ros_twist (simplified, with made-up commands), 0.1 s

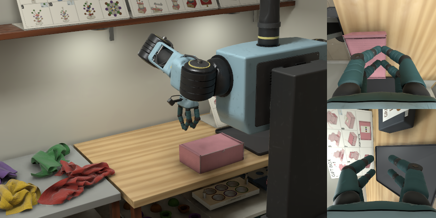R 468 -482 161, 70 -27 -66, -68 1 -73, 30, tips 19 -23 131, 19 22 131, -19 23 131, -19 -23 131. L 504 -15 155, 0 0 -100, 100 -1 0, 0, tips 19 6 132, 19 -7 132, -19 -8 132, -19 6 132. Base. Camera -972 952 827, 82 -47 -32, -51 -86 -3

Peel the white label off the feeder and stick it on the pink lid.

right_twist: {linear: {x: -0.107, y: -0.205, z: -0.037}, angular: {x: -0.06, y: -0.22, z: 0.01}}
right_gripper: {position: 0.030}
right_thumb: {thumb_x: 0.000, thumb_y: 0.000, thumb_z: 0.000}
right_index: {index_x: 0.000, index_y: 0.000, index_z: 0.000}
right_middle: {middle_x: 0.000, middle_y: 0.000, middle_z: 0.000}
right_ring: {ring_x: 0.000, ring_y: 0.000, ring_z: 0.000}
left_twist: {linear: {x: 0.000, y: 0.000, z: 0.000}, angular: {x: 0.00, y: 0.00, z: 0.00}}
left_gripper: {position: 0.000}
left_thumb: {thumb_x: 0.000, thumb_y: 0.000, thumb_z: 0.000}
left_index: {index_x: 0.000, index_y: 0.000, index_z: 0.000}
left_middle: {middle_x: 0.000, middle_y: 0.000, middle_z: 0.000}
left_ring: {ring_x: 0.000, ring_y: 0.000, ring_z: 0.000}
cmd_vel: {linear: {x: 0.000, y: 0.000}, angular: {z: 0.00}}
